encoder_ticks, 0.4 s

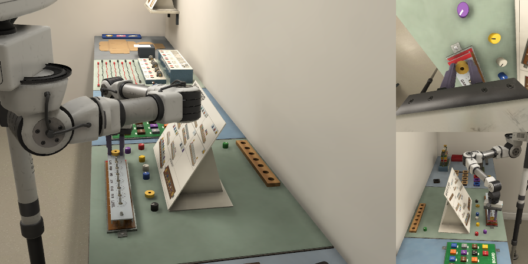R joints -37 87 -98 100 -95 82 45, 264 512 51, 0 0 -100, 100 5 0, 28. Torso joints 673. Base. Camera 570 -756 670, -2 92 -39, 100 4 4
1622,3033,928,3180,972,2986,2555,28,673,0,0,2048

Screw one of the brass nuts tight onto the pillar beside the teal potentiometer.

1623,3032,929,3185,969,2986,2609,18,673,0,0,2048
